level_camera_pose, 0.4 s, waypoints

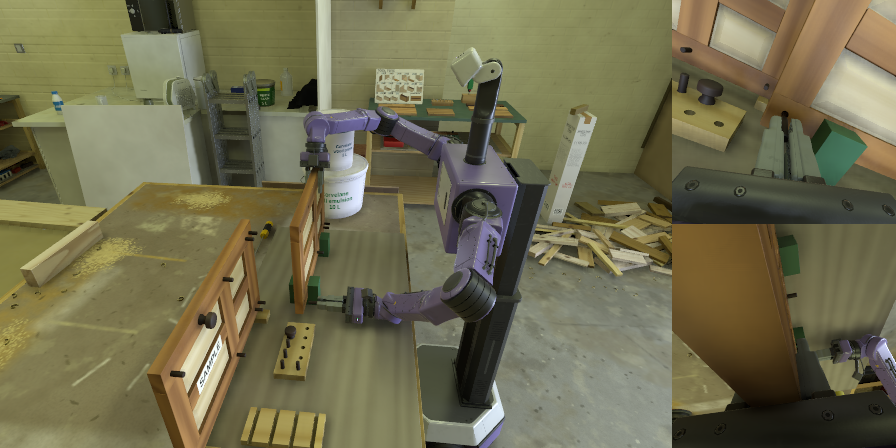R -73 582 1208, -4 92 -38, 99 0 -10, 28. L -42 796 888, -100 -1 10, 9 -25 96, 9. Base. Camera 866, 0 51 86, 100 0 0
R482646552496592462599500490028 L489699472400499510509475596009 B500500500

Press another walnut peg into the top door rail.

R481649552496592461599500490018 L489697470402517512508476597000
